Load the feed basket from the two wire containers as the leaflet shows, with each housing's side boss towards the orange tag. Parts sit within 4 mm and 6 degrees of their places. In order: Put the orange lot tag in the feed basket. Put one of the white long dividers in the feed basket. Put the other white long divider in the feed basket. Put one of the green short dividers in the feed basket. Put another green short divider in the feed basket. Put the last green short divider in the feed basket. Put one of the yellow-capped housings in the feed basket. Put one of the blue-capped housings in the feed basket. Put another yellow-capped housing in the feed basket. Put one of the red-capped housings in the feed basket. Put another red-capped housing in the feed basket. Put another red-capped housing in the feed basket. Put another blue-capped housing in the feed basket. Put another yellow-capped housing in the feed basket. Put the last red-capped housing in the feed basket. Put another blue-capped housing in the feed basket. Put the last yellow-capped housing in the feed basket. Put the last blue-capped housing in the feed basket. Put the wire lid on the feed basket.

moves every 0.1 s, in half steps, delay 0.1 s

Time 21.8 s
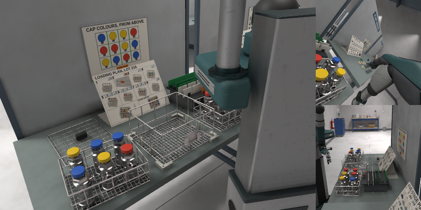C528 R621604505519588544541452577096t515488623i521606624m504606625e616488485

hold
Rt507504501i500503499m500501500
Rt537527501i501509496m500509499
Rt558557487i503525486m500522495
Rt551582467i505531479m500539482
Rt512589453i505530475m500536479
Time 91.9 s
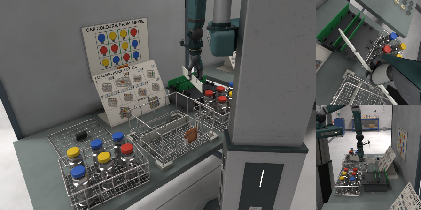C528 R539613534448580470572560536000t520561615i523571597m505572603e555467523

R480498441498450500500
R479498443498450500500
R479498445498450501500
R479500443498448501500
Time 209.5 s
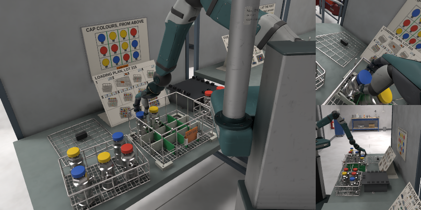C528 R478634488487599491439499579037t516519624i524573625m506570625e536505445

hold
hold
Rt501524494m500493497
R500498500500500500500
hold
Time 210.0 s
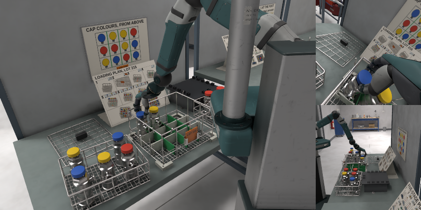C528 R478634488487599492438499579037t516519624i524573625m506570625e536505445

hold
hold
R500500502t500517496i499492498m500495498
R496502501498502500500t500505500i500498500m500498500
R494502500496502499500t500499500i500501500m500501500
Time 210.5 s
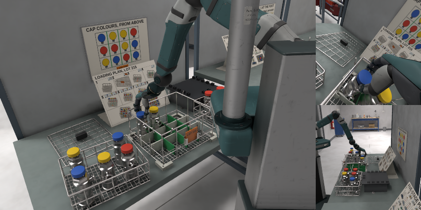C528 R478634488487599492439499579037t516519624i524573625m506570625e536505445

Rt500497500i500504500m500504500
Rt500496500i500506500m500508500
Rt500496500m500512500
Rt499497500m500514500
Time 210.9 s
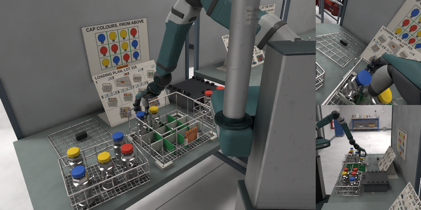C528 R478634488487599491439499579045t516514625i524578625m506570624e536505445

Rt499500500m501515501
Rm501516501
R491502502t500501500m501517501
Rm500517501
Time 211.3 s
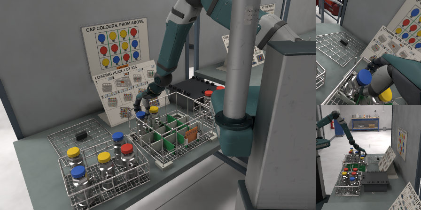C528 R478634488487599491439499579047t515514625i524579625m507573624e536505445

Rm500518501
R489498503m500518501
R488494505m500519501
R488488505m500519500
R488476505m500520500
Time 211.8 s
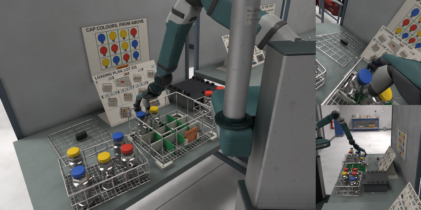C528 R478634487487599491439499579048t515514625i524579625m507576625e536504445

R489470503
R491476504
R493486502
R496496499m500506500
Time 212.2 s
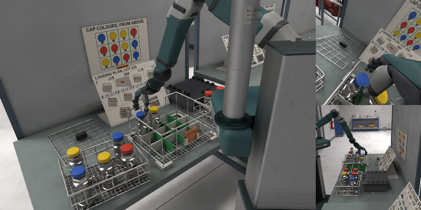C528 R478629488487599491439499579054t515514624i524579625m507587625e538501444

Rm500503501
Rm500500501
Rm500499501
Rm500497501
Rm500496501
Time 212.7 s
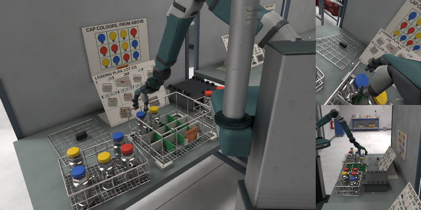C528 R477628488487599491439500579054t515514625i524579625m506587626e538501444

Rm500496500
Rm500495499
Rm500496499
R500500498
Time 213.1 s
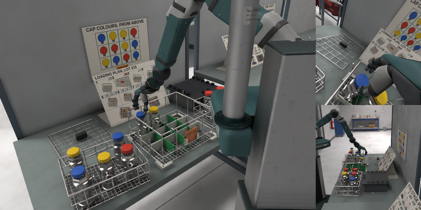C528 R477629488487599490439500579052t515514625i524579625m506582626e538501444

Rm500498500
hold
hold
R500490500t500496500i499504500m500504500
R502480500
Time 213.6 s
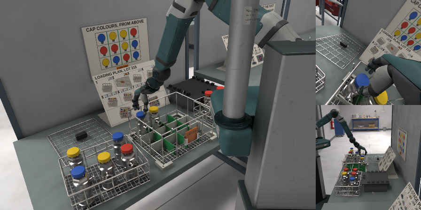C528 R477629488487599490439500579050t515514625i524579625m506579625e538501443

R506466501
R512454503502500499500
R529454507505498497500
R550464515505500495500
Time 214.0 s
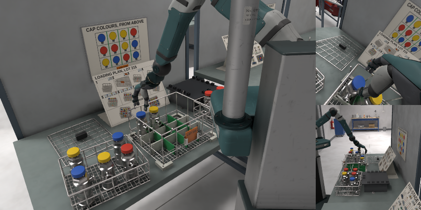C528 R478622488488599491439500579058t515510625i523583625m506583625e541496441

R570478524507502496500
R585492530510502494500
R595498532510502492500
R597500532509502490500
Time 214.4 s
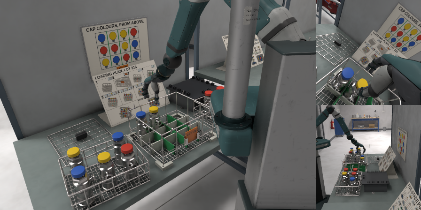C528 R495616494491600498439496579058t515510625i523583625m506583625e551489442

R599500533509504490500
R599500533509504490500
R598500535511504490500
R598500535509506490500
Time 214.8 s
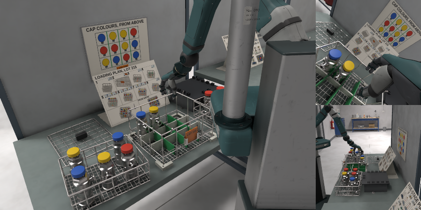C528 R516616500499600505441495581058t515510625i523583625m506583625e560486445

R600500535507506489500
R600500535509506488500
R600500535509506488500
R601500533507508487500
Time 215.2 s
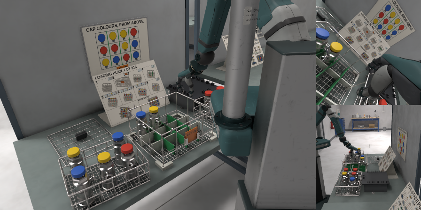C528 R538616508507599512445494583058t515510625i523583625m506583625e569485448

R600500535505508487500
R600500535505508487500
R600500535505508487500
R601500533505508487500
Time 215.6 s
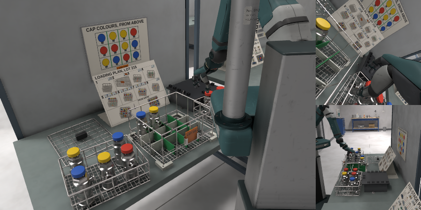C528 R559616515517597515449496586058t515510625i523583625m506583625e578484451

R601500533506506485500
R600500535506506485500
R600500535503506486500
R597504532503506486500
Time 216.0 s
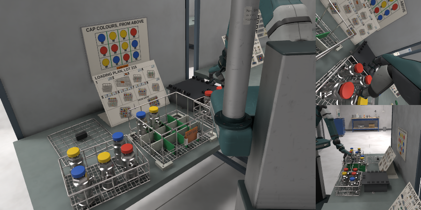C528 R580616522527595517453497588058t515510625i523583625m506583625e587486454

R584518527503504488500
R565532520502504490500
R542542513501502494500
R521546505
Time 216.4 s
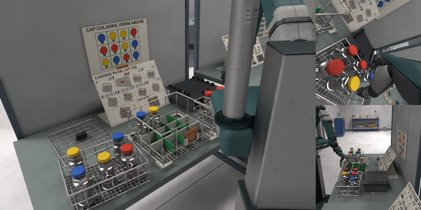C528 R596621528535592518456499590058t515510625i523583625m506583625e593491460

R508534502500500498500
R502516500
R502504500
hold
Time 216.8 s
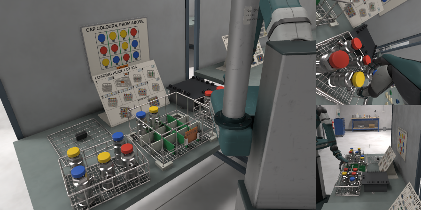C528 R598627528536591518456500590058t515510625i523583625m506583625e594495463

hold
hold
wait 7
R500504502t500506500i500495500m500495500
R500510502
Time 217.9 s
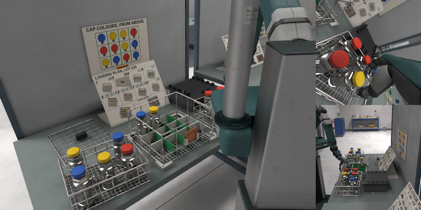C528 R598628528536591518456500590056t515511625i523582626m506583625e594495464

R500518500m500495500
R500524500t500504500i500495500m500495500
R502524500t500504500i500495500m500495500
R502522500t500504500i500495500m500495500
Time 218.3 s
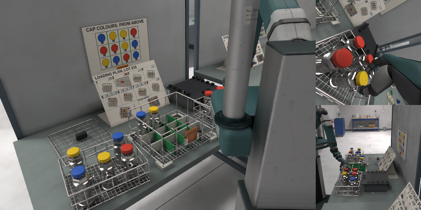C528 R598632528536591518456500590043t515517625i523575626m506576625e594499466

R500516500t500504500i500495500m500495500
R500510500t500499500i501500500m500495500
Rt500503499i500498499m500499499
Rt501508499i500497499m500498499
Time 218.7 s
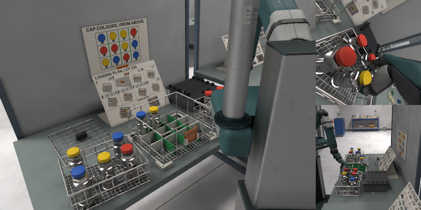C528 R598635529536591518456500590041t515517625i524574626m506572626e594501468

hold
Rt501508499i499496500
Rt501508499m500497499
hold
R500500500497504503500
R502500500496510507500
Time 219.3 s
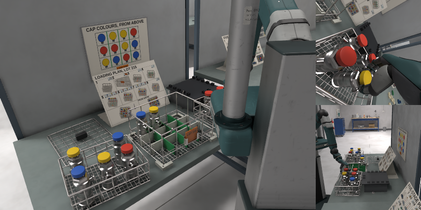C528 R598635528536592517457500590040t515518624i523574626m506573625e594501468

R503498503495516513500
R503498503493522519500
R503498503493528521500
R505498503495528521500
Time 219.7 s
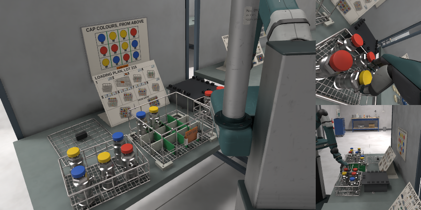C528 R598635529525596507472500596040t514519624i524574626m506573625e595500467

R505500503495530521500
R506500501497530522500
R506500501499530520500
R504500499499530520500
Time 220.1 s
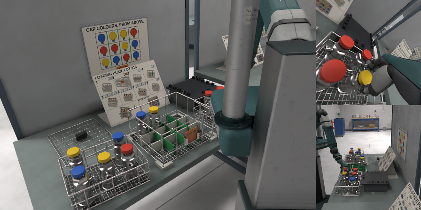C528 R599635529510599501494500600039t514519624i524574626m506573625e596500467

R504500499499530520500
R504500499501530521500t503508499i500495499
R506500500503530521500
R507502498503530519500
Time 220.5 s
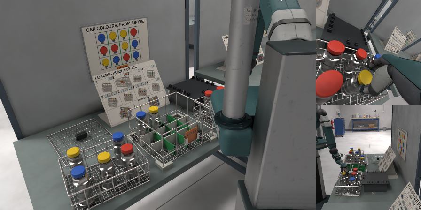C528 R599635529494600501517500599039t515519624i524574626m506573625e598500467

R505502497505530520500
R505502497507530520500
R505502497507530520500
R505502497509528521500
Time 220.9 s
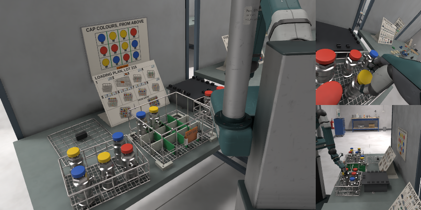C528 R599635528480597509539500592039t515519624i524574626m506573625e599501467

R503502495511528521500t502506499i499496499m500498500
R503502495511526521500t501505499i499497499m500499500
R505502495512524519500
R505502495512522517500
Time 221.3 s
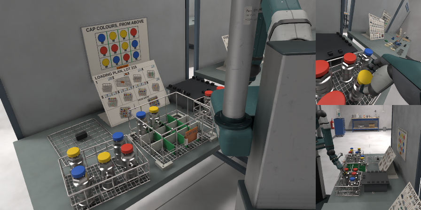C528 R600635528468592522557500582040t516518624i524574625m506573625e600503468

R503502497507514512500
R500502498505506505500t501506500i499495500m500498500
Rt501507499
Ri499495499m500497499
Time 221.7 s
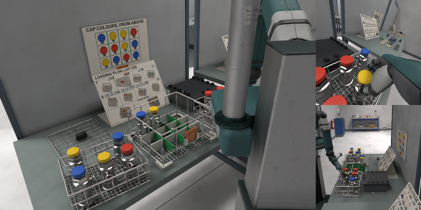C528 R600635528465589529562500578039t516519624i524574626m506573625e600504469

Rt501506499
Rt501504499i500496499m500498499
Rt500505500m500499500
hold
Rt500507500m500498500
Rt500508499i499495499
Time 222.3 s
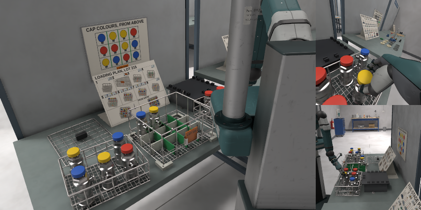C528 R600635528465589528562500578040t516518625i524574625m506573625e600504469

Rt500505499i499496499
hold
Rt500503500i499497500m500499500
Rt500501500i500499500
Rt500499500i500501500m500501500
Rt500497500i500503500m500503500
Rt500495500i500505500m500506500
Rt500492500i500509500m500510500
Rt500494500i500507500
Ri500504500
